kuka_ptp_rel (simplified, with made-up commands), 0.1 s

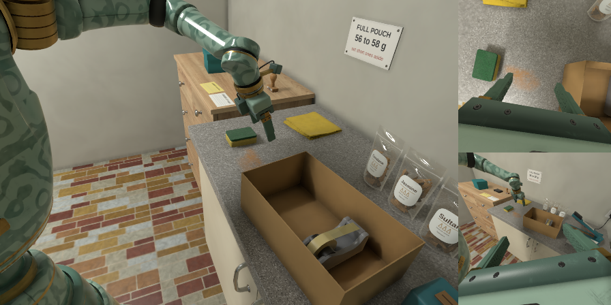R joints 31 29 -10 135 -124 90 -61, 379 -76 1239, 26 91 -32, 93 -15 34, 110. L joints 72 84 -85 105 -142 84 50, 410 533 1013, 21 28 -94, 72 -69 -5, 85. Torso joints 427. Camera 600 -74 1375, -35 74 -58, 90 43 -1

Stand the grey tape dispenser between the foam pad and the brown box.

R: PTP_REL {A1 0.10, A2 -0.01, A3 -0.01, A4 0.04, A5 -0.03, A6 0.05, A7 0.10}
L: PTP_REL {A1 2.58, A2 -3.18, A3 -1.33, A4 -1.02, A5 -0.75, A6 2.52, A7 0.50}
